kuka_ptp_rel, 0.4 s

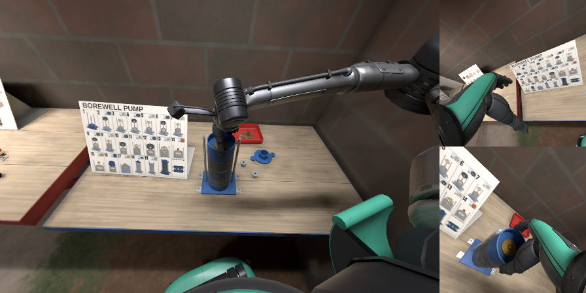R joints 117 53 -109 133 61 -89 101, 431 -156 988, -1 -4 -100, 94 -35 0, 82, tips 15 -2 124, 23 95 126, 6 96 125, -10 43 55, -22 42 51. L joints 91 62 -39 120 79 -109 47, 426 247 1210, 0 0 -100, -100 0 0, 96, tips 15 12 123, 21 -106 124, 4 -106 125, -13 -107 122, -28 -104 102. Torso joints 255. Base. Head -20 40. Camera 128 -29 1309, 64 -26 -72, -34 -94 4

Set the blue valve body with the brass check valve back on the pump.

R: PTP_REL {A1 -0.06, A2 0.00, A3 -0.03, A4 0.19, A5 -0.26, A6 -0.12, A7 0.26}
R: GRIP(84.7)
R: SET_thumb({thumb_x -0.2, thumb_y -30.9, thumb_z 0.4})
R: SET_index({index_x 1.7, index_y 18.7, index_z -1.4})
R: SET_middle({middle_x -1.4, middle_y 18.0, middle_z 1.2})
